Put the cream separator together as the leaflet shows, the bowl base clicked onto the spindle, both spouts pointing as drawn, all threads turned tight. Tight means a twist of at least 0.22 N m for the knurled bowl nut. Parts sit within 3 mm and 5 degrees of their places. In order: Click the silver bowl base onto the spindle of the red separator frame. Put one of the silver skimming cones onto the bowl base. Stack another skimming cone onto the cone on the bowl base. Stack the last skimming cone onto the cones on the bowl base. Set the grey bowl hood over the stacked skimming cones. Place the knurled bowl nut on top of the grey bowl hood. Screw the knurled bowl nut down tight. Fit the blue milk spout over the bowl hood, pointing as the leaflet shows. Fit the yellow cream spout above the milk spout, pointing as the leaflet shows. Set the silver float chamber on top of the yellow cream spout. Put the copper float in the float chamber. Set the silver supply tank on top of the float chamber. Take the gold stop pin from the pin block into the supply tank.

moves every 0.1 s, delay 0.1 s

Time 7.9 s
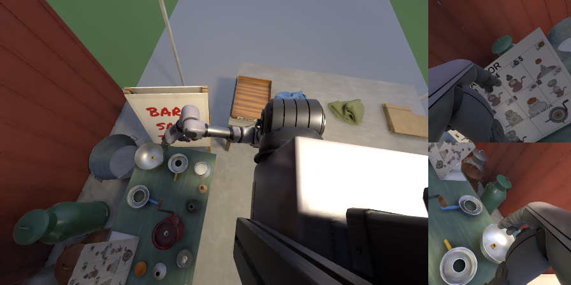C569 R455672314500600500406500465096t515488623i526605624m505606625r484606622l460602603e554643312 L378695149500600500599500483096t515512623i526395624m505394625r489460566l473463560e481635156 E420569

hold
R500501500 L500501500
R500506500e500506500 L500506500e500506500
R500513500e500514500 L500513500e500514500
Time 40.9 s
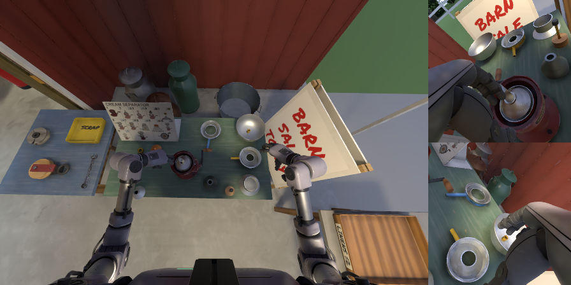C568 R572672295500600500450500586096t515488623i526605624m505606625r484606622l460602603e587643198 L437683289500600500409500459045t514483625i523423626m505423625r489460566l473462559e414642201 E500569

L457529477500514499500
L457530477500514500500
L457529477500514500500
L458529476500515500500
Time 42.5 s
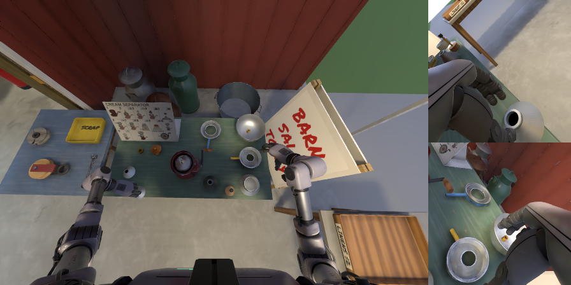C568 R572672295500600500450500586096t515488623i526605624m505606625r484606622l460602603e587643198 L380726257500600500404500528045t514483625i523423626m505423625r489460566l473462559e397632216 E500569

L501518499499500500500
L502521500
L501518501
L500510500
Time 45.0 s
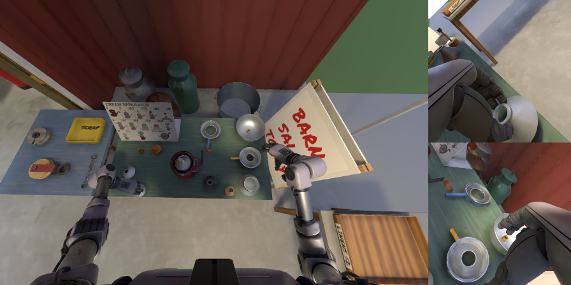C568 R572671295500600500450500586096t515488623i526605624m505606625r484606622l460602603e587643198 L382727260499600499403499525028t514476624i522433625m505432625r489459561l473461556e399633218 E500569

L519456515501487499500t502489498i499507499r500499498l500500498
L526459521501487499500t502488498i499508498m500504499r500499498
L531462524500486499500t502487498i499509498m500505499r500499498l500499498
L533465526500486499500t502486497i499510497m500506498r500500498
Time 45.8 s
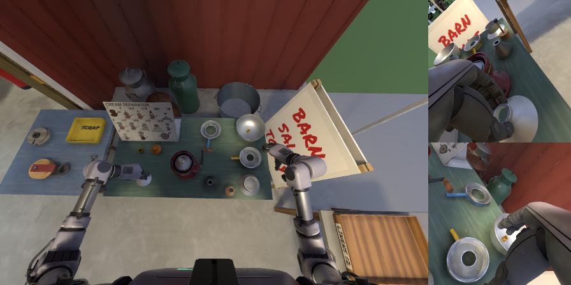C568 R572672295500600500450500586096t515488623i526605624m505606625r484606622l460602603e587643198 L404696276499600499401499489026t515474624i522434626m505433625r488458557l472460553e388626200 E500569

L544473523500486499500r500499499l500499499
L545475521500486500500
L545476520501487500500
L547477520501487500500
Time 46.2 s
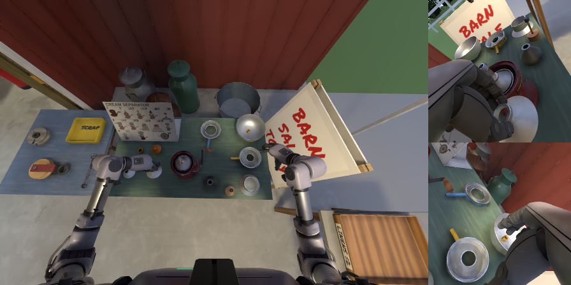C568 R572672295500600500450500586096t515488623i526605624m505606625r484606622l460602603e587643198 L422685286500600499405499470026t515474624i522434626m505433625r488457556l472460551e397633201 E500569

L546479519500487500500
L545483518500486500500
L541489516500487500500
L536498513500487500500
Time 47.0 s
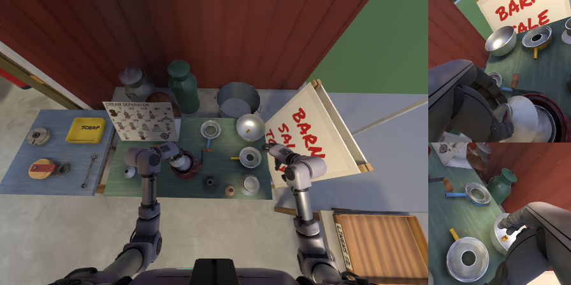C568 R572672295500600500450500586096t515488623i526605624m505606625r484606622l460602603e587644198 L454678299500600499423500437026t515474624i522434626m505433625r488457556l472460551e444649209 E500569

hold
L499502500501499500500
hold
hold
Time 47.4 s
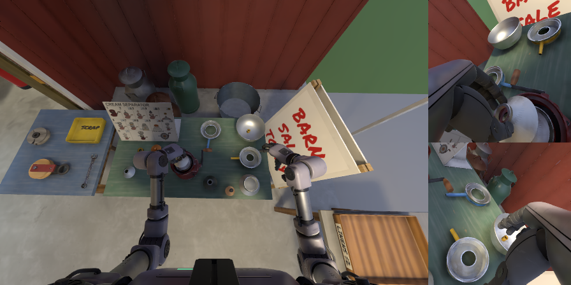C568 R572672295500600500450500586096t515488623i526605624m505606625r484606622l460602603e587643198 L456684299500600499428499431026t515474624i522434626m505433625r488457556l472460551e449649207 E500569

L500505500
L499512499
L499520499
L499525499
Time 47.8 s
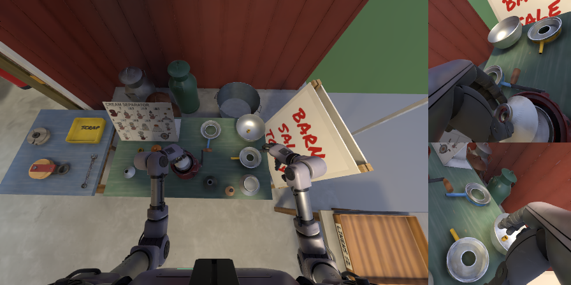C568 R572672295500600500450500586096t515488623i526605624m505606625r484606622l460602603e587643198 L456687299500600500428500431026t515474624i522434626m505433625r488457556l472460551e449649206 E500569

L500530500
L500530500
L500520500
L500507500
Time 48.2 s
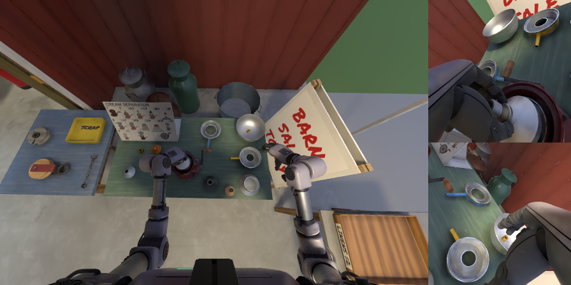C568 R572672295500600500450500586096t515488623i526605624m505606625r484606622l460602603e587643198 L455698299500600499428500431026t515475624i522434626m505433625r488457556l472460551e448649205 E500569

hold
hold
Lt501491498i500506499m500503499
Lt500499500i500499500m500500501
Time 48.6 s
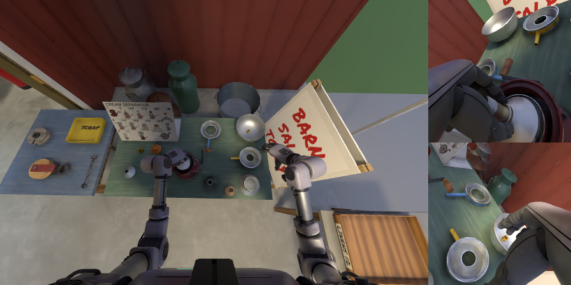C568 R572672295500600500450500586096t515488623i526605624m505606625r484606622l460602603e587643198 L456700299500600500428500431026t515475624i522434626m505433625r488457556l472460551e448649205 E500569

Lt500501500m500499500
Lm500499500
Lt500501500i500499500m500499500
Li500499500m500498500
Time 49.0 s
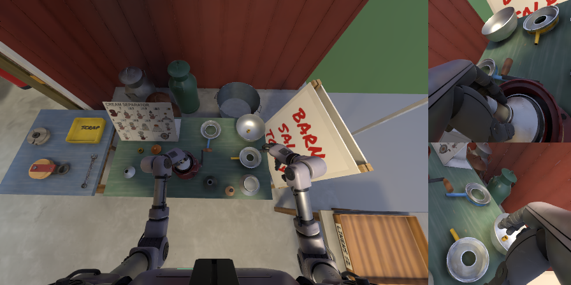C568 R572672295500600500450500586096t515488623i526605624m505606625r484606622l460602603e587643198 L456700299500600500428500431030t515477624i522433626m505432625r488457556l472460551e448649205 E500569

Lt500504500i501495500m500494500
Lt500506500i501490499m500492500r500502504l500502504
Lt500505500i501493499m500495500r500503506l501503505
Lt500502500r500503507l501502506
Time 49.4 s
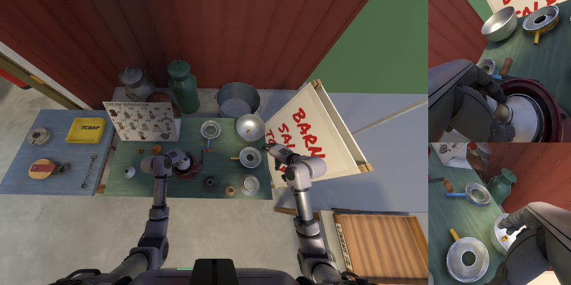C568 R572672295500600500450500586096t515488623i526605624m505606625r484606622l460602603e587643198 L455700299500600500428500431038t515480624i523428626m505427625r488458557l472460552e448649205 E500569

Lr500501506l500501504
Lt500499500l500500503
Ll500500502
Lr500500501
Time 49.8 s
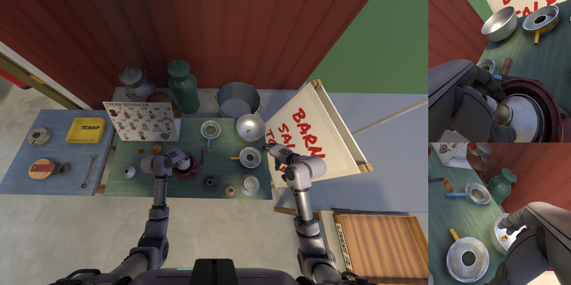C568 R572672295500600500450500586096t515488623i526605624m505606625r484606622l460602603e587643198 L455700299500600500428500431043t515482624i523424625m505425625r489460565l473462558e448649205 E500569

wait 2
L500484500
L500469500
L500461500
L499462500500499500500t500502500i500499500m500498500
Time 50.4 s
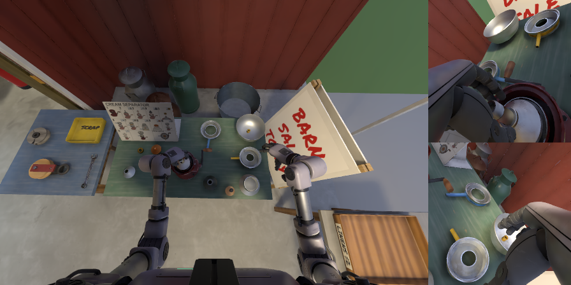C568 R572672295500600500450500586096t515488623i526605624m505606625r484606622l460602603e587643198 L455694299500600500428500431042t515482624i523424625m505425625r489460566l473462559e449649205 E500569

L494464500500495500500
L487469499499490500500m500499500
L477480498499487500500
L470493497500487500500
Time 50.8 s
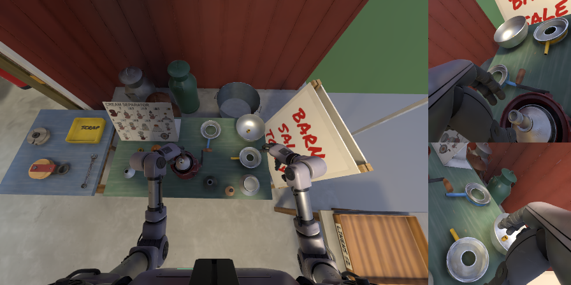C568 R572672295500600500450500586096t515488623i526605624m505606625r484606622l460602603e587643198 L453679299500600500433500426045t515483624i523424625m505423625r489460566l473462559e447649206 E500569

L463505497500487500500
L458513496500487500500
L453520496500486500500
L452523495500487500500
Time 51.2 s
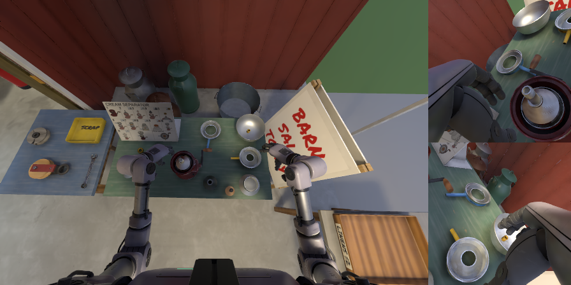C568 R572672295500600500450500586096t515488623i526605624m505606625r484606622l460602603e587643198 L438680297500600499448499415045t515484624i523423625m505423625r489460566l473462559e431647200 E500569

L451525496501487500500
L449526496501487500500
L450526495501487500500
L449527495500486501500
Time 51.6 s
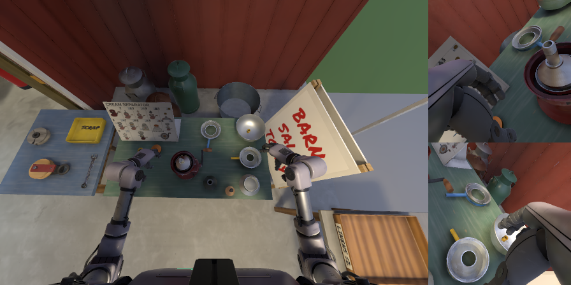C568 R572672295500600500450500586096t515488623i526605624m505606625r484606622l460602603e587643198 L418690296500600500465500406045t515484624i523423625m505423625r489460566l473462559e412640193 E500569

L450526495500486501500
L451526495501487501500
L451526495501487501500
L450527495500487500500
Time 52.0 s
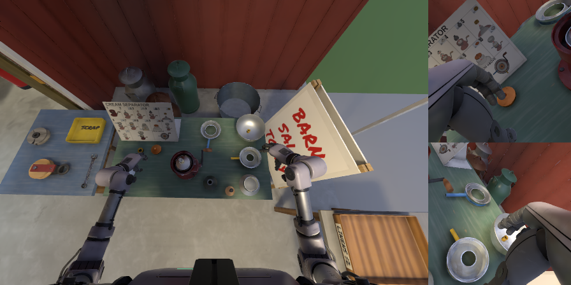C568 R572672295500600500450500586096t515488623i526605624m505606625r484606622l460602603e587643198 L397700294500600500484500401045t515484624i523423625m505423625r489460566l473462559e401634191 E500569

L450527496500486500500
L450526496500487501500
L452527496500487501500
L454528496500487501500
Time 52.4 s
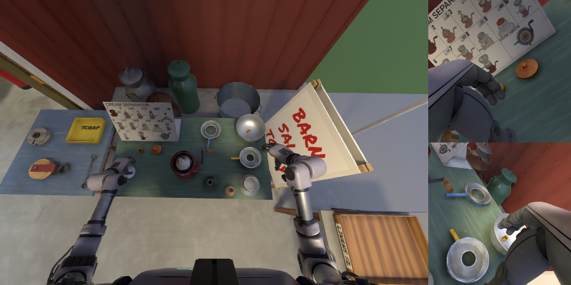C568 R572672295500600500450500586096t515488623i526605624m505606625r484606622l460602603e587643198 L376711292501600500503500400045t515484624i523423625m505423625r489460566l473462559e397632196 E500569

L457531497500486501500
L464531497500487501500
L479521498500492501500
hold
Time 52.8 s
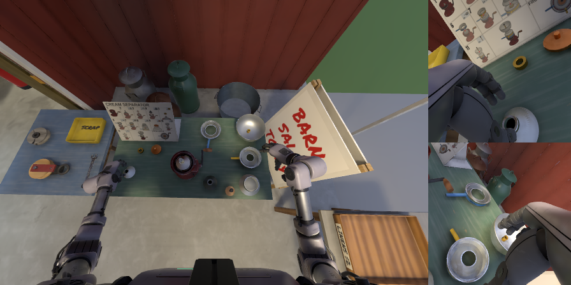C568 R572672295500600500450500586096t515488623i526605624m505606625r484606622l460602603e587643198 L358723290501600500522500402045t515484624i523423625m505423625r489460566l473462559e398634206 E500569

hold
hold
hold
hold
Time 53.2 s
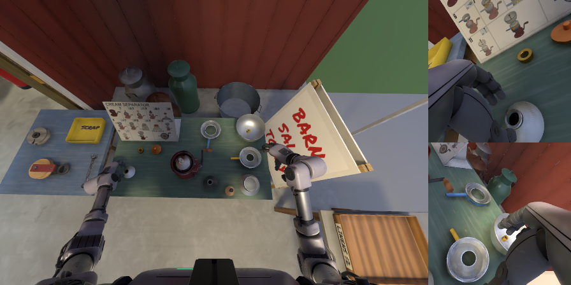C568 R572672295500600500450500586096t515488623i526605624m505606625r484606622l460602603e587643198 L356725290500600500524500403045t515484624i523423625m505423625r489460566l473462559e399634208 E500569

L500510501
L501520502
L502522502
L501519501
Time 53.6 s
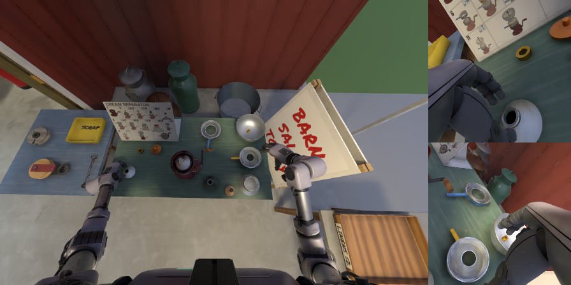C568 R572672295500600500450500586096t515488623i526605624m505606625r484606622l460602603e587643198 L357729290500600500524500403045t515484624i523423625m505423625r489460566l473462559e401635212 E500569

L499512499
hold
hold
Lt500498500i500501500m500501500
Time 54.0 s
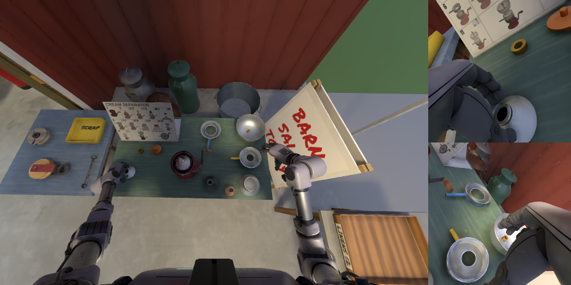C568 R572672295500600500450500586096t515488623i526605624m505606625r484606622l460602603e587643198 L357735290500600500524500403045t515484624i523423625m505423625r489460566l473462559e402635219 E500569

Lt500494500i500504500m500505500
hold
Lt500495500i500504500m500505500
Lt500496500i500504500m500505500
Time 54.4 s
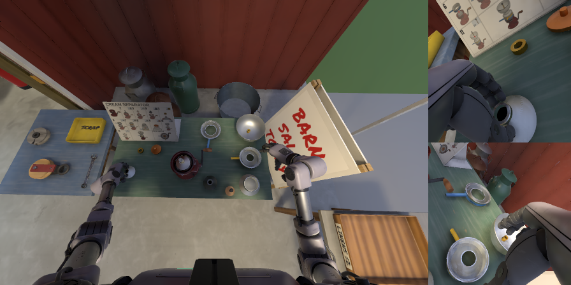C568 R572672295500600500450500586096t515488623i526605624m505606625r484606622l460602603e587643198 L357734290500600500524500403037t515479624i523427625m505427625r489460566l473462559e402635219 E500569

Lt500501500i500504500m500499500
L500500500i500504500m500499500
Li500504501
Lt501495499i500501500m500503499
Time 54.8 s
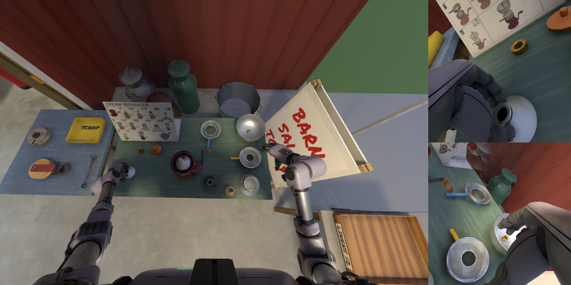C568 R572672295500600500450500586096t515488623i526605624m505606625r484606622l460602603e587643198 L357734290500600500524500403035t515480625i522431625m505427625r489460566l473462559e402635219 E500569

Lt501490498i500501499m500505499r500500498l500500499
Lt501491499i500501499r500500497l500500498
Lt500493499i500503499
Lm500504499r500499498l500500497
Lr500499498
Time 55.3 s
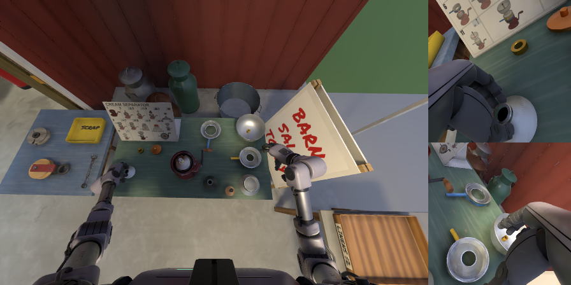C568 R572672295500600500450500586096t515488623i526605624m505606625r484606622l460602603e587643198 L357734290500600500524500403031t515476624i522432625m505429625r489460563l473462557e402635219 E500569

Ll500499498
L500500500
L500492500
L503483500
L514473501500503500500t500494499i500503500
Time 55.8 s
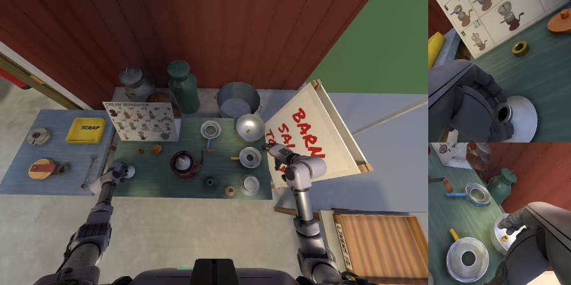C568 R572672295500600500450500586096t515488623i526605624m505606625r484606622l460602603e587643198 L357732290500600500524500403028t515475624i522432625m505431624r489459561l473461555e402635217 E500569

L526466503501507500500t501493499i500504500m500503500r500500499
L533462504501509500500t501492498i500505499m500504499r500499498l500500499
L536461504500509500500t501490498i500506499m500505499
L534462505500508499500t501489498i499507498m500506498l500499498
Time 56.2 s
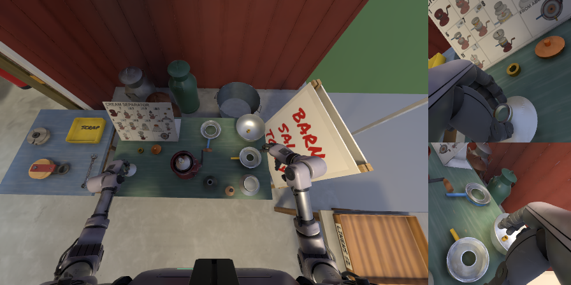C568 R572672295500600500450500586096t515488623i526605624m505606625r484606622l460602603e587643198 L367718291499600500515500401027t515474624i522432625m505432625r488459560l473461555e399634202 E500569

L535462505500509499500t501488497m500507498r500500499
L535462504500509499500t501486497i499507498r500500498
L535462504500509499500t501485496i499508498m500508497l500500499
L535462505500509499500t502484496r500499498l500500499
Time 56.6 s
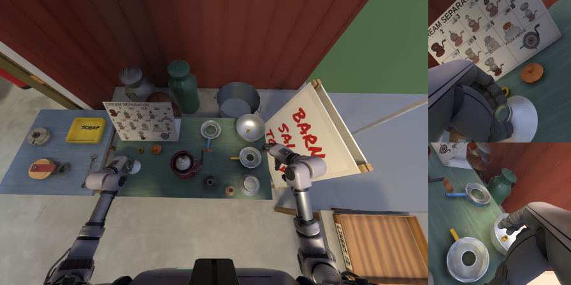C568 R572672295500600500450500586096t515488623i526605624m505606625r484606622l460602603e587643198 L381703293499600500503500400027t514474624i522433625m505432625r488458558l472460553e396631193 E500569

L535462505500509499500
L534462505500509500500
L534461505500509500500r500500499l500499499
L534462505499509499500
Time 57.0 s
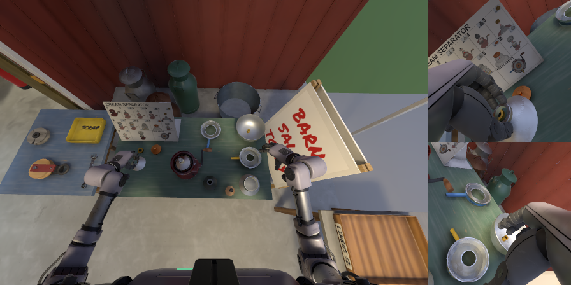C568 R572672295500600500450500586096t515488623i526605624m505606625r484606622l460602603e587643198 L396687295499600501491501400026t514474624i522433625m505432625r488457557l472460552e394629190 E500569

L532465504499508499500
L520478503500505499500
L508491502
L501499500
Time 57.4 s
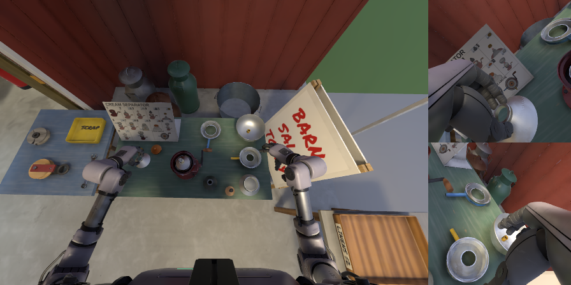C568 R572672295500600500450500586096t515488623i526605624m505606625r484606622l460602603e587643198 L406675296499600501482500402026t514474624i522433625m505432625r488458556l472460551e394629191 E500569

hold
B500499500
B500491499
B500478498
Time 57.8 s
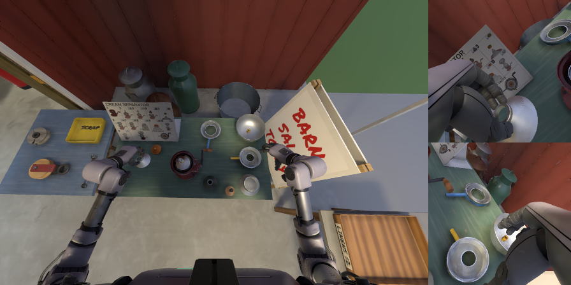C568 R572672295500600500450500586096t515488623i526605624m505606625r484606622l460602603e587643198 L406675296500600500482500402026t514474624i522433625m505432625r488458556l472460551e394629191 E500569

B500461497
B500449496
B500443496
B500443496
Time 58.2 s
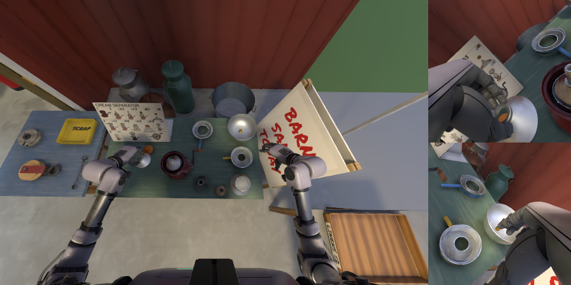C568 R572672295500600500450500586096t515488623i526605624m505606625r484606622l460602603e584644198 L406675296500600500482500402026t514474624i522433625m505432625r488458556l472460551e391629191 E500569

B500448496
B500458496
B500473497
hold
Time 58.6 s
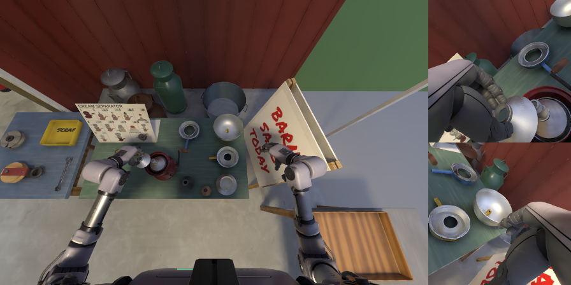C568 R573671295500600500450500586096t515488623i526605624m505606625r484606622l460602603e585643198 L407675296500600500482500402026t514474624i522433625m505432625r488458556l472460551e392629191 E500569

hold
hold
L499500500500501500500
hold
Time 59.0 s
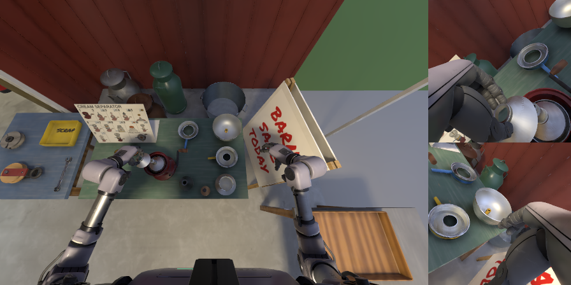C568 R572672295500600500450500586096t515488623i526605624m505606625r484606622l460602603e587643198 L406675296500600500482500402026t514474624i522433625m505432625r488458556l472460551e394629191 E500569

L500500500
hold
hold
L515502502500502500500
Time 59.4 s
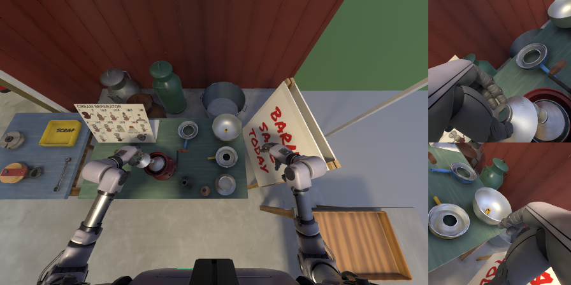C568 R572672295500600500450500586096t515488623i526605624m505606625r484606622l460602603e587643198 L406675296500600500481500402026t514474624i522433625m505432625r488458556l472460551e394629191 E500569

L528507503500504500500
L527519504500505500500
L514528502499505500500
L503522500
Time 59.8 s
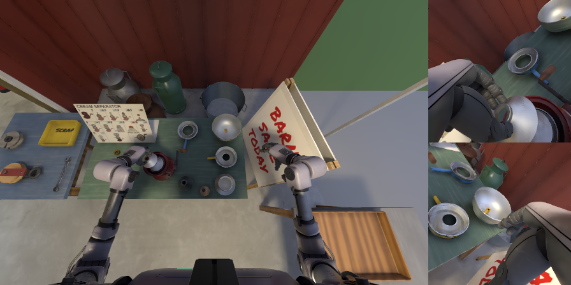C568 R572671295500600500450500586096t515488623i526605624m505606625r484606622l460602603e587643198 L415680297500600500476500403026t514474624i522433625m505432625r488458556l472460551e405637193 E500569

L500508500
hold
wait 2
Lt503483496m500509497r500499500
L499500500
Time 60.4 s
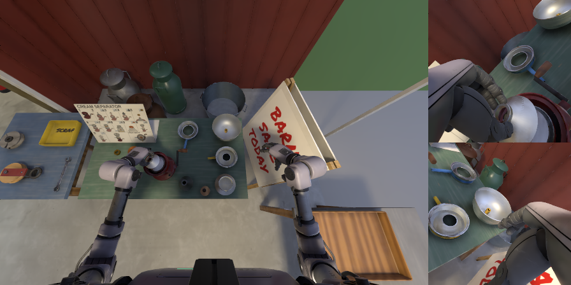C568 R572672295500600500450500586096t515488623i526605624m505606625r484606622l460602603e587643198 L415684298500600500475500403026t514474624i522433625m505432625r488458556l472460551e409639194 E500569

hold
hold
hold
L500504499
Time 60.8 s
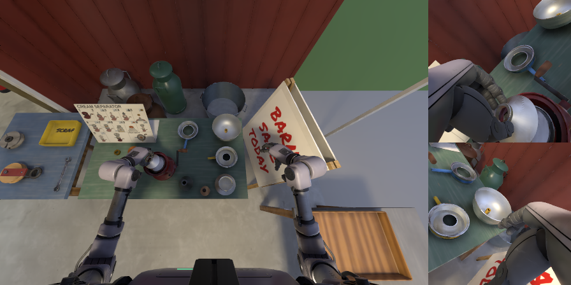C568 R572672295500600500450500586096t515488623i526605624m505606625r484606622l460602603e587643198 L415684298500600500475500403026t515474624i522433625m505432625r488457556l472460551e409639194 E500569

L500510498
L501516498
L501521500
L500526501
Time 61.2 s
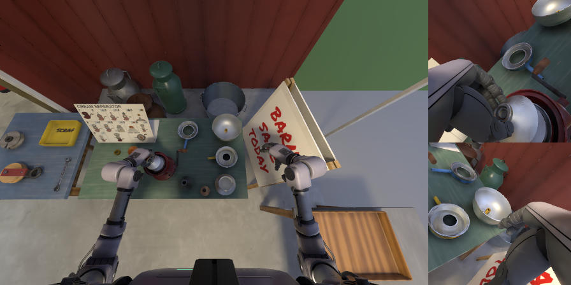C568 R572672295500600500450500586096t515488623i526605624m505606625r484606622l460602603e587643198 L415689297500600499475499403026t515474624i522433625m505432625r488457556l472460551e411640193 E500569

L500527500
L500518500
L500507500
hold
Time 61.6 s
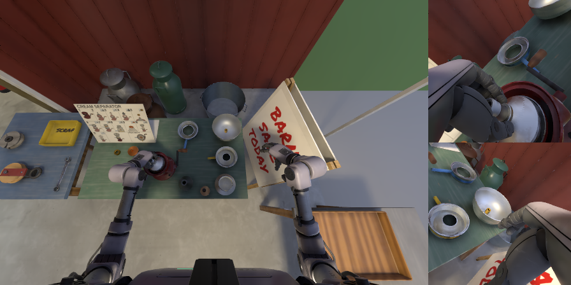C568 R572672295500600500450500586096t515488623i526605624m505606625r484606622l460602603e587643198 L415698297500600500475500403026t516474624i522433625m505433625r488457556l472460551e415642194 E500569

hold
Lt500488497i500506499m500507498
Lt500496499i500502499m500502499
Lt500501500i500499500m500499500
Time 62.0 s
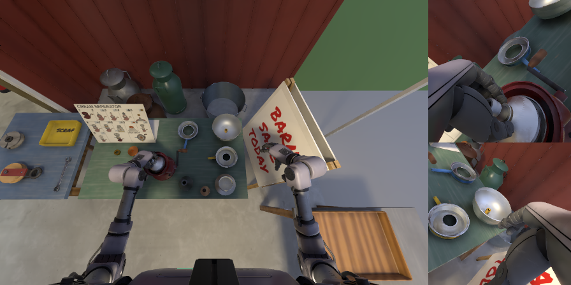C568 R572672295500600500450500586096t515488623i526605624m505606625r484606622l460602603e587643198 L415698297500600500475500403026t515474624i522433625m505432625r488457556l472460551e415642194 E500569

hold
Lt501501500i500499500m500499500
Li500499500m500499500
Lt500503500i500497500m500497500
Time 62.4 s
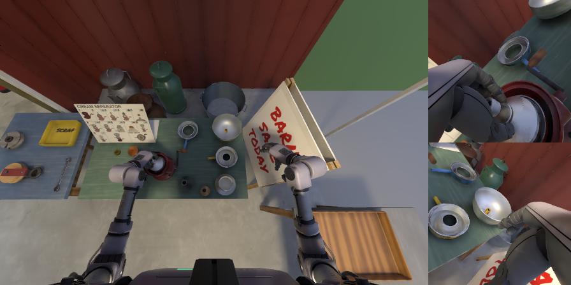C568 R572672295500600500450500586096t515488623i526605624m505606625r484606622l460602603e587643198 L415698297500600500475500403030t516476624i522431625m505431625r488457556l472460551e415642194 E500569

Lt500506500i501494500m500493500r500501503l500501502
Lm500494500r500502506l500501504
Lt500503500m500497500r500503507l500501504
Lr500502506l500501505
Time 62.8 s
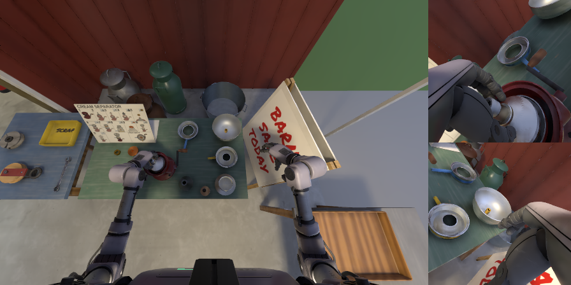C568 R572672295500600500450500586096t515488623i526605624m505606625r484606622l460602603e587643198 L415698297500600500475500403041t516481624i523426625m505425625r488458560l472461554e415642194 E500569

Lr500501504
Lt499500500r500500503l500501503
Lm500500501l500501502
Lr500500501
hold
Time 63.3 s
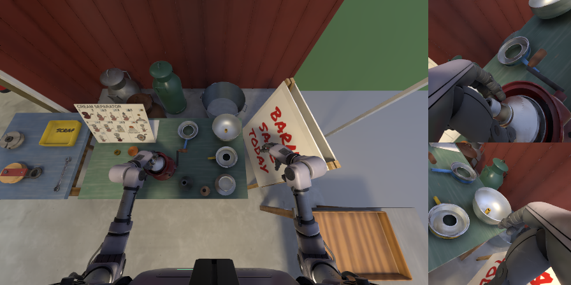C568 R572672295500600500450500586096t515488623i526605624m505606625r484606622l460602603e587643198 L415698297500600500475500403042t515482624i523425625m505425626r489460566l473462559e415642194 E500569

hold
L500487500
L500473500
L499466500
L502468500500501500500t500501500i500498500m500498500
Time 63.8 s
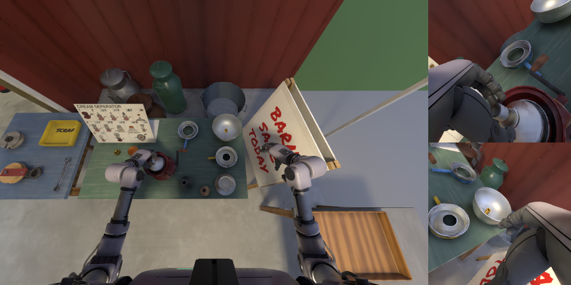C568 R572672295500600500450500586096t515488623i526605624m505606625r484606622l460602603e587643198 L415691297500600500475500403042t515482624i523425625m505425626r489460566l473462559e413641194 E500569

L513470499500507500500t500504500i500496500m500496500
L526475498500514500500
L537492494500518500500
L543511489500519499500
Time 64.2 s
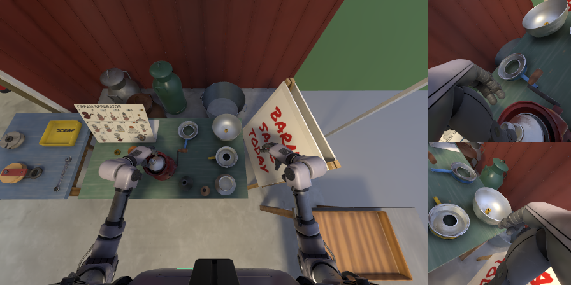C568 R572672295500600500450500586096t515488623i526605624m505606625r484606622l460602603e587643198 L422679297499600500463500407048t515485624i523422625m505421626r489460566l473462559e410640194 E500569

L542526482500519499500
L537533477500518500500
L532538474500518500500
L531541472499518500500
